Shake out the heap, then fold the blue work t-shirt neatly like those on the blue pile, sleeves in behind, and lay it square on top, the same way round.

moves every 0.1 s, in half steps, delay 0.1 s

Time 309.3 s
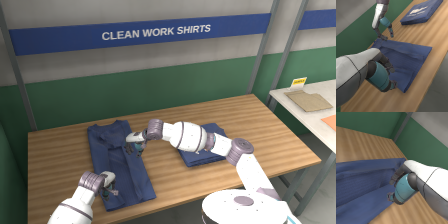C539 R479785510500600500414500552030t521533653i530583654m506583654e614753492 L455790446500600500488500401029t521467654i530417655m506417655e420766315

hold
hold
R511502485500506500500 L500504500500496500500
R523504466500512500500 L500506500500492500500
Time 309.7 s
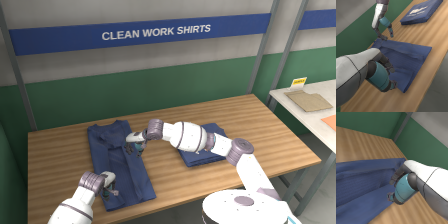C539 R479785510500600500415500552030t521533653i530583654m506583654e614753492 L455790446500600500488500401029t521467654i530417655m506417655e420765315

R538506443500518500500 L500510500500488500500
R546508428500524500500e532502503 L500512500500484500500
R548514420500528498500e530500504 L502516500500482500500
R548518420500528498500 L500516500500482500500
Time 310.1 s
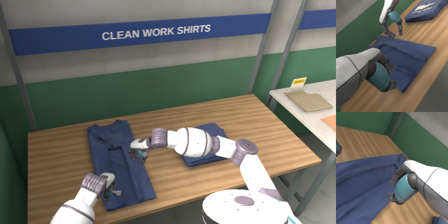C539 R487786498499600500423499564030t521533653i530583654m506583654e620754493 L455792446500600500498500400029t521467654i530417655m506417655e420766314

R546522418500526498500 L500516500500482500500
R544522420500526498500 L498516502500480500500
R542524420498528498500e496510498 L500516502500482502500
R540528421498526498500e490510497 L500516500500482502500
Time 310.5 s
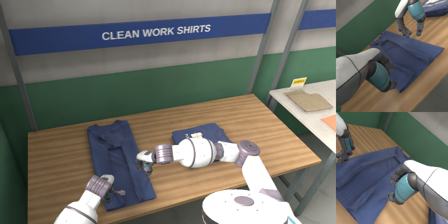C539 R496790482499600501437499577030t521533653i530583654m506583654e623756493 L455795446501600500511500401029t521467654i530417655m506417655e420767314

R536530429500524496500e484512497 L500514500500484500500
R529530439500520496500e480518496 L500512500500486500500
R520524454500516498500e484514497 L500510500500490500500
R513518467500510498500 L500506500500492500500
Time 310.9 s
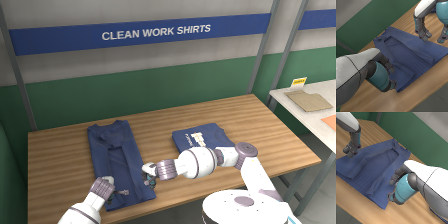C539 R503796468499600500450499587030t521533653i530583654m506583654e622759492 L455798446500600500522500402029t521467654i530417655m506417655e420769315

R509508481
R503502492498502498500 L500502500
R500500500
hold
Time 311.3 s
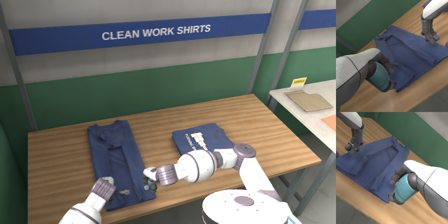C539 R504798465500600500453500588030t521533653i530583654m506583654e620761492 L455799446500600500524500403029t521467654i530417655m506417655e420769315

hold
hold
R498512498 L504514498
R498526496 L508528495
R498534496 L508538495
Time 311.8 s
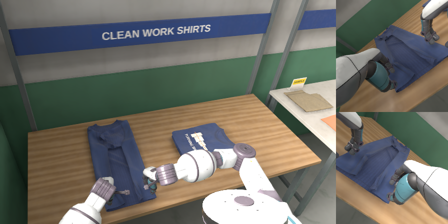C539 R504798465500600500453500588030t521533653i530583654m506583654e620761492 L455799446500600500524500403029t521467654i530417655m506417655e420769315

R498532496502500500500 L506536496
R498526496 L506530496498500502500
R498520496 L506522496
R498512498 L504512500
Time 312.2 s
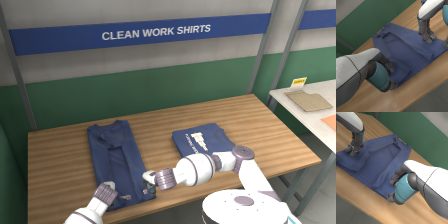C539 R504805464500600501453500588030t521533653i530583654m506583654e619765491 L457807445500600500524500403029t521467654i530417655m506417655e421771314

hold
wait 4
L500502500
R500502500 L500504500
R500504500 L500506500
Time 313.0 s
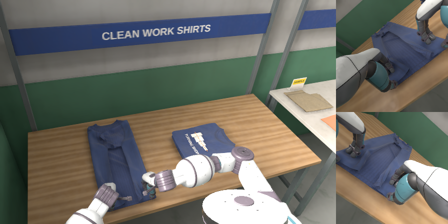C539 R503806464500600501453500588030t521533653i530583654m506583654e619766491 L457808445499600500524500403029t521467654i530417655m506417655e421772314

R500506500 L500506500
R500506500 L500506500
R500506500
Lm500499500
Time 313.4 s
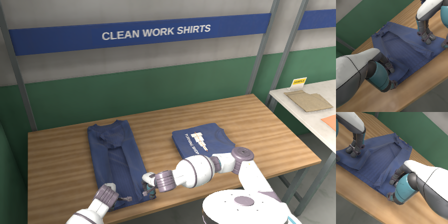C539 R503807464500600501453499588029t521533653i530583654m506583654e619767491 L457809445499600500524500403029t521467654i530417655m506417654e421772313

L500506500
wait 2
Rt500499501m500500501
R500504502t500501500i500498500m500499500 Lt500497500i500503500m500501501
R498504504t500504500i500496500m500495500 L498506502t500494500i500506500m500504501
R498506506t500505500i500496500m500495500 L498506504
R497506508i500495500m500495500 L496508506t500494500i500506500m500506500
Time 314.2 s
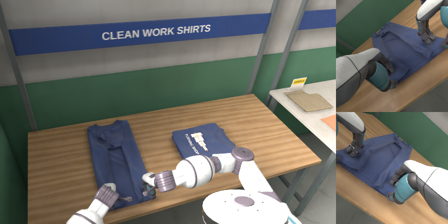C539 R503807464500600501453499588027t521534653i530582655m506581654e619767491 L457809445499600500524500403025t521464654i530419655m506418655e421772313

R497506508t500504500i500495500m500495500 L496506506t500494500i500507500m500506500
R497506508t500505500i500495500m500495500 L497506508i500507500m500506500
R497506508t500505500i500495500m500495500 L497508508t500494500i500507500m500506500
R497506508t500505500i500495500m500495500 L496508506t500494499i500508499m500506499
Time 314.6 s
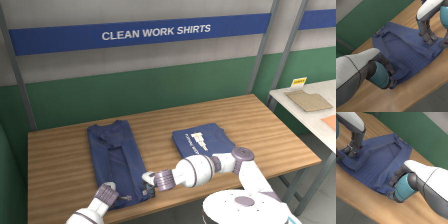C539 R503807465500600500453500588017t521538653i530576655m506575654e619767491 L457809446499600500524500403011t521458654i530426655m506426655e421773315

R499506508t500506500i500495500m500495500 L496506506t500494500i500507500m500506500
R498506506t500506500i500495500m500495500 Lt500494499i500507499m500505500
Rt500507500i500494500m500495500 Lt500494499i500507499m500505500
Rt500502499i500494500m500495500 L500508500t500497499i500504499m500506500
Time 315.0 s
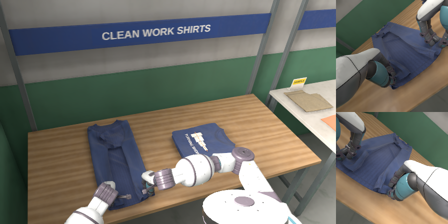C539 R502807466500600500453500588007t521543654i530570655m506570655e619767491 L456809447499600500524500403002t522455654i530433656m506432655e421773316

R500506502i500493499m500494499 Li500503499m500506500
Ri500492499m500493499 Lt500490497i500507497m500502498
Rt501504499i500495499m500498499 Lt502478493i499515495m501505497
Rt502516495i499491496m501496497 Lt503468487i499521491m501508495
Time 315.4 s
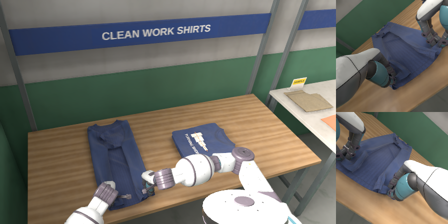C539 R502807467500600501453499588003t521542654i530565655m506565655e619767491 L456809448499600500524500403000t522455654i530434655m505437655e421773316

Rt503528491i499484493m501492496 Lt503466485i499523490m501509495
Rt504535486i499480490m501489494 Lt504465486
hold
R498496500498498498500t504533487 L496496500t505466486
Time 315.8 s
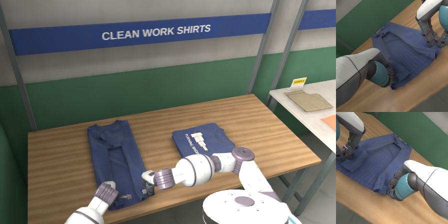C539 R502807467500600501453499588001t521544654i530564655m506566655e620767491 L456809447499600500524500403000t520453654i527435655m506438653e421773316

R498474504 L494474504498500498500
R499452508496500498500 L493452509
R499442508496500498500e494466504 L495440510498502498500
R497442508e492464505 L495440510496502498500
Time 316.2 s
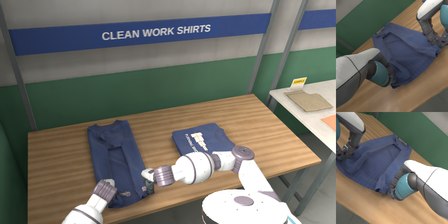C539 R502802467501600499453501588000t520545653i526565655m506566655e619765491 L455804448500600499524499403000t520453654i527434655m506437654e421773318

R493444513498500498500e490466505 L493442515
R491446517496500498500e490470503 L491444519496500498500
R492444521496500498500e492468503 L490446521
R492450521498500498500 L492448521496500500500
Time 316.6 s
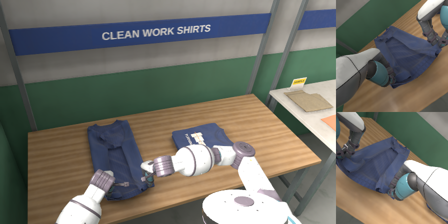C539 R501791470502600497453504588000t520545653i526565655m506566655e618758492 L454792451501600497524496403000t520453654i527434655m506437654e420771325

R493460519498500498500 L493458517i501524490
R495472512 L495470514
R497486508 L497486508
Lm501508496
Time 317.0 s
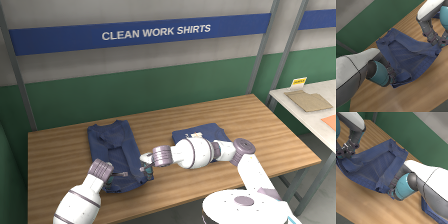C539 R500782473503600495453506588000t520545653i526565655m506566655e616753492 L453783455501600495524495403000t521452654i531436655m506438653e420769332

hold
hold
Lt504467486
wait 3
R493468517498500498500 L493468517496500498500
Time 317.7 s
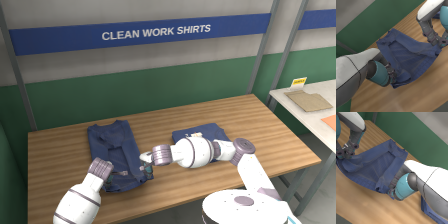C539 R500782474503600495453506588000t520545653i526565655m506566655e616753492 L453783455501600495524495403000t521452654i532438655m507438653e420769332

R487436533496500498500 L485436533494498498500
R484420547494502498500e488450501 L480420550494498498500
R484430549 L480428552494500498500
R480432554496500498500 L478434556494500498500e508468582
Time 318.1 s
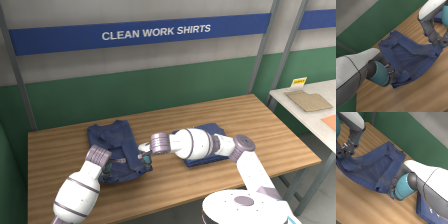C539 R497770480504600492453509588000t520545653i526565655m506566655e614747492 L450771462503600491524491403000t521452654i532438655m507438653e420767343

R477440558494500496500 L477440558494500498500
R473446564494500496500 L473446564492500501500
R473454568494500496500 L473452568492500501500
R475460562494500498500 L477460564494500498500
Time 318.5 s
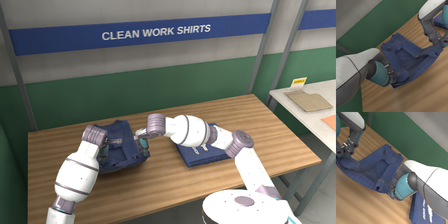C539 R492758492507599488454514587000t520545653i526565655m506566655e610739492 L445759474504599486524485404000t521452654i532438655m507438653e423761360

R482472552 L482472552496500500500
R490486529500500500500 L488486527
R497494508 L495494508500500502500
L498498498
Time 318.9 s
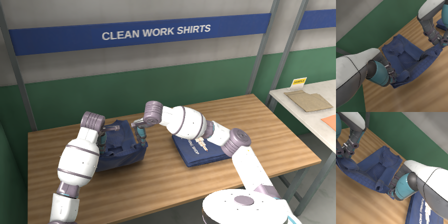C539 R489753501508598485454517587000t520545653i526565655m506566655e605736491 L441754483504598483524482405000t521452654i532438655m507438653e427756373

hold
hold
hold
hold
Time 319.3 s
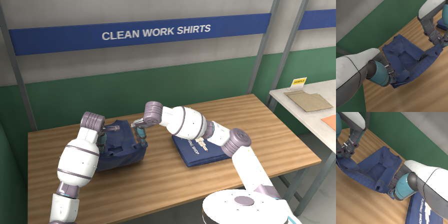C539 R489752501508599485454517587000t520545653i526565655m506566655e605736491 L441754483504598483524482405000t521452654i532438655m507438653e427756373

B503500500
B512499500
B525498500
B540496500
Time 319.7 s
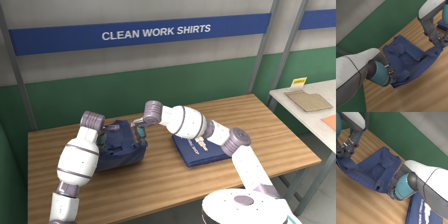C539 R489751502508599486454516587000t520545653i526565655m506566655e605736492 L441753484504599484524483404000t521452654i532438655m507438653e426756374

B552495500
B560495500
B564495500
B564495500
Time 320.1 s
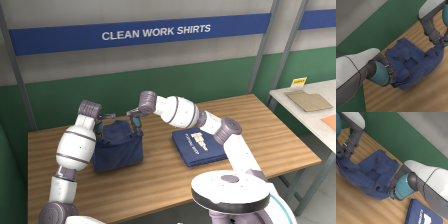C539 R481753524508599485454517587000t520545653i526565655m506566655e598736510 L433754506504598483524482404000t521452654i532438655m507438653e419756392

B560495500
B553495500
B543496500
R502496496500500500500 B530497500
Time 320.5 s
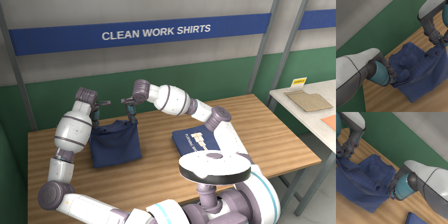C539 R471753547508599485454517587000t520545653i526565655m506566655e588736534 L423754528504598483524482405000t521452654i532438655m507438653e410756416

B514499500
hold
hold
hold
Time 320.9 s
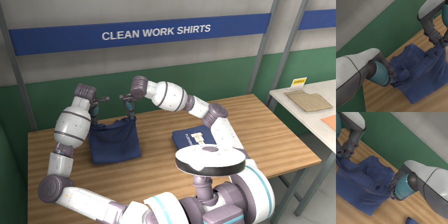C539 R469753551508598485454517587000t520545653i526565655m506566655e585736541 L422754533504598483524482405000t521452654i532438655m507438653e407756423

hold
hold
hold
hold
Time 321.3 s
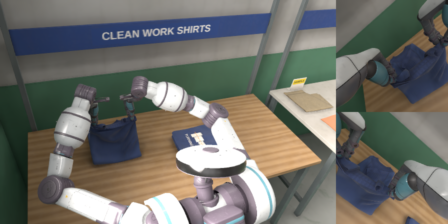C539 R470753551508599485454517587000t520545653i526565655m506566655e586736541 L422754533504598483524482405000t521452654i532438655m507438653e407756423

hold
hold
hold
hold
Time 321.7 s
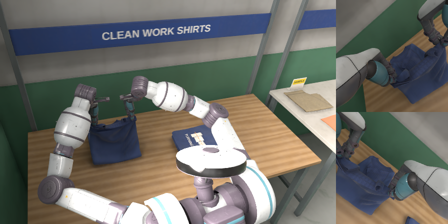C539 R470752551508599485454517587000t520545653i526565655m506566655e585736541 L422754533504598483524482404000t521452654i532438655m507438653e407756423

hold
hold
hold
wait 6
R493506517498500498500 L493506517498500500500
